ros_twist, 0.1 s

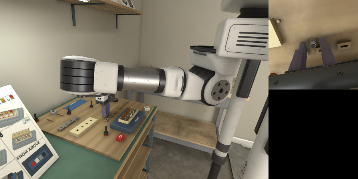R 676 -116 35, 0 0 -100, 2 -100 0, 26. Base. Camera 276 495 450, 35 -87 -36, -92 -39 5

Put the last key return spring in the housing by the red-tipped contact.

twist: {linear: {x: 0.000, y: 0.000, z: 0.000}, angular: {x: 0.00, y: 0.00, z: 0.00}}
gripper: {position: 0.009}
cmd_vel: {linear: {x: 0.000, y: 0.000}, angular: {z: 0.00}}
